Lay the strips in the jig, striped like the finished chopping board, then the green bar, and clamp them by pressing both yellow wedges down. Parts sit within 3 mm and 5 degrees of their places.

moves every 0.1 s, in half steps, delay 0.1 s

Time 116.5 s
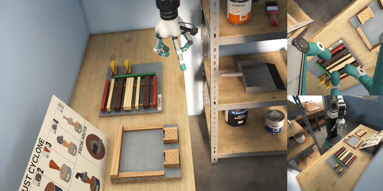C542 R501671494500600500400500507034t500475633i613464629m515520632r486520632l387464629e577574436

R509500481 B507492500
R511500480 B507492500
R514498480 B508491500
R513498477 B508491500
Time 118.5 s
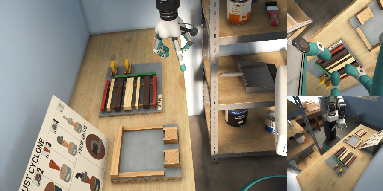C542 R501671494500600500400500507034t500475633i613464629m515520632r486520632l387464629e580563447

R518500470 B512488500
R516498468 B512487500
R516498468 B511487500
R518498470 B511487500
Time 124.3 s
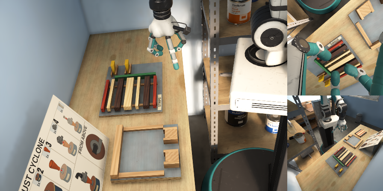C542 R491672500500600500400500506034t500475633i613464629m515520632r486520632l387464629e577559481

R421534562
R426546558501498502500
R437562549501498502500
R447576541
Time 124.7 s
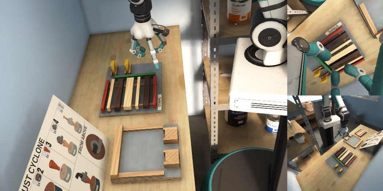C542 R475683512501600500400501504034t500475633i613464629m515520632r486520632l387464629e555563488

R461588532
R472596523
R484600515
R492602507
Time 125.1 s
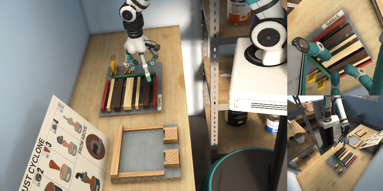C542 R468701518501600500400501504034t500475633i613464629m515520632r486520632l387464629e541569493

R499604503
R503602501
R503584501
R503560501
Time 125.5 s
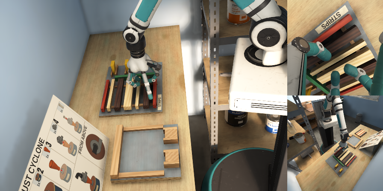C542 R467726518500600500400500504034t500475633i613464629m515520632r486520632l387464629e524581499

R502530499
R502508499
R503498501
hold
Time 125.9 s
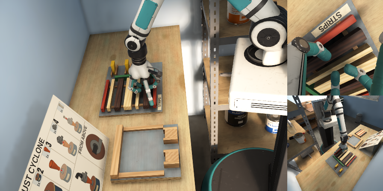C542 R467730518500600500400500504034t500475633i613464629m515520632r486520632l387464629e522584500

hold
hold
R503496501
hold
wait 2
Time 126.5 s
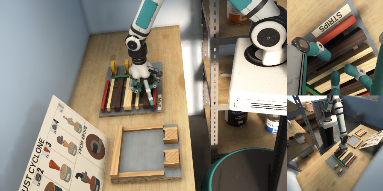C542 R467730518500600500400500504034t500475633i613464629m515520632r486520632l387464629e522584500

R502510512
R503522525
R502526529
R502526527
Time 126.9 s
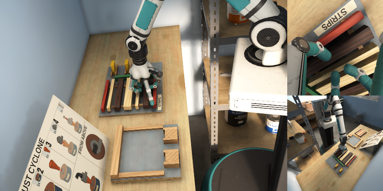C542 R467734522500600500400500504034t500475633i613464629m515520632r486520632l387464629e520587503

R503524518
R503520507
R503510501
hold
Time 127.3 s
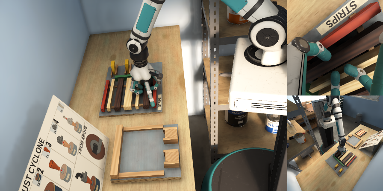C542 R467738525500600500400500504034t500475632i613464629m515520632r486520632l387464629e518590505

hold
Rt500503500m498498500r501497500
Rt500504500m498496500r502496500
Rt500504500m498496500
Rt500504500m497496500r503496500
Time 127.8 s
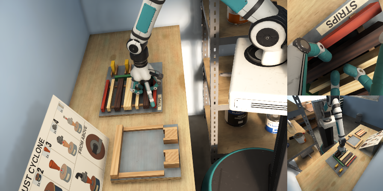C542 R467738525500600500400500504028t500478632i613464629m513518632r487518632l387464629e518590505

Rt500499500m497496500r501499500
Rt500501499i498500501m499499499r501499499l502500501
Ri496501504l504501504
Rt500503499i494502505m500499499r501499499l506502505
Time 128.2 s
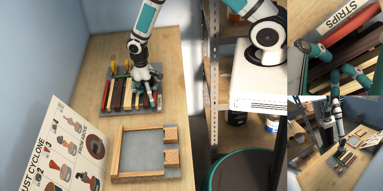C542 R467738525500600500400500504026t500478633i612464630m511516633r488517632l388464630e518590505

hold
Ri496501503m500498499l504501503
Ri496501503r500498499l504501503
hold
hold
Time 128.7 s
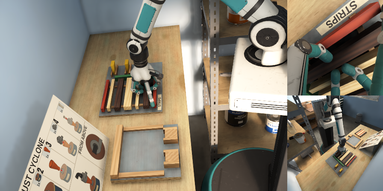C542 R467738525500600500400500504026t500479633i606465634m512517633r488517633l394465635e518590505

R501474502i497501502r500497499l503501502
R501448497i497501503
R504436477501500502500t500503498i497501502l503501502
R507440455501498504500
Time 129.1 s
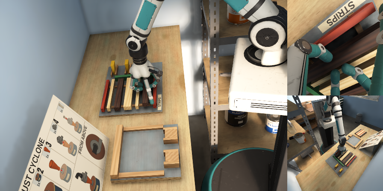C542 R467733525500600500400500504026t500479633i604466637m512517632r488517633l397466637e521586504

R507464429503498507500i500500499
R509486411504500509500i499500500
R510496402505500509500
R510498402505498509500
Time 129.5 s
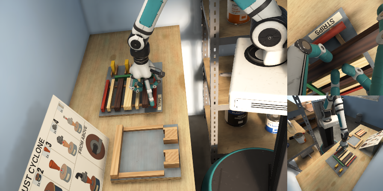C542 R468725510495600502400495503026t500479633i602467637m512517632r488517633l398467638e527578494

R511500404504498509500
R509498405504498509500
R511498404504498509500
R510498402502500510500
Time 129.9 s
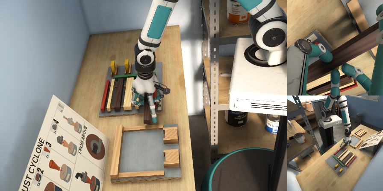C542 R470725485487599507401487501026t500479633i601467638m512517632r488517633l398467638e530575479

R511498404502500510500
R510498408504500509500
R510498424503500507500
R507498444502500506500
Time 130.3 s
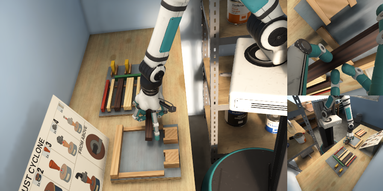C542 R471725464480597510402480500026t500479633i601467638m512517632r488517633l398467638e532574468

R505500473
Rm501498499r499498499
hold
hold
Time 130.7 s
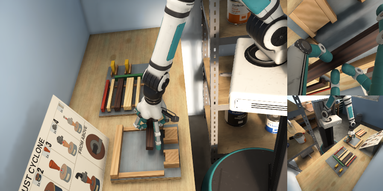C542 R472725459478597511402478500026t500479633i601467638m512517632r488517633l398467638e532575466

R486502490
R466508478
R458512473
R456512474
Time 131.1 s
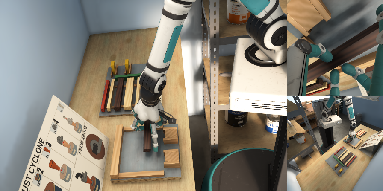C542 R467726455479597511402478500026t500479633i601467638m512517633r487517633l398467638e528578464

R456512474
R455512472
R455512472498500501500
R456512474
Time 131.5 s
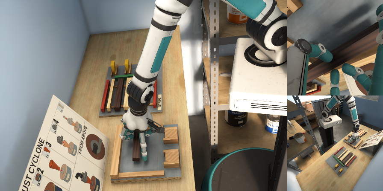C542 R458729450479597511402479500026t500479633i601467638m512517633r487517633l398467638e523583461

R459510475
R466510478
R482510485496500501500
R495510493494500500500
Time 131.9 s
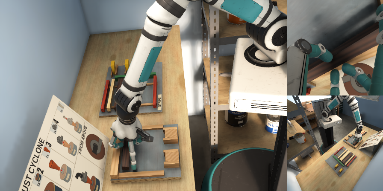C542 R448733444479597510402479501026t500479633i601467638m512517633r487517633l398467638e518589458

R500510500492500501500
R497510503490500502500
R498510505489500500500
R498508507490500502500m500498500r500499500
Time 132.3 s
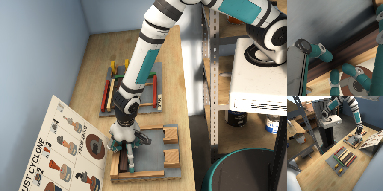C542 R447735443479598505402478502026t500479633i601467638m512517633r487517633l398467638e516591459

R500502504t500501499m500499500
Rt500499500m500501500r500501500
hold
Rt500498500i502499499m501502500r499502500l498499499
